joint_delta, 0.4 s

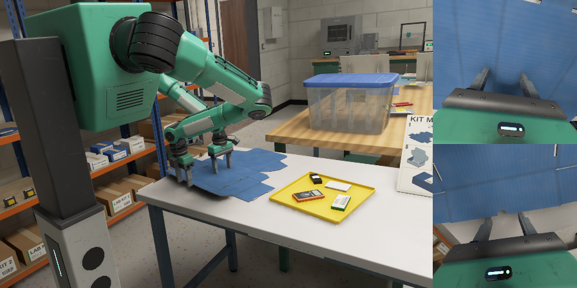R joints 61 6 -113 96 53 -72 112, 369 66 38, 5 -1 -100, -15 -99 0, 60. L joints 74 10 -124 69 86 -50 -33, 585 49 15, 0 0 -100, -99 15 0, 69. Torso joints 824. Base. Camera -438 -880 590, 70 65 -31, 65 -75 -9

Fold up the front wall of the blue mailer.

R544493483535429451560501 L491497496492494508501501 T498 B500500500
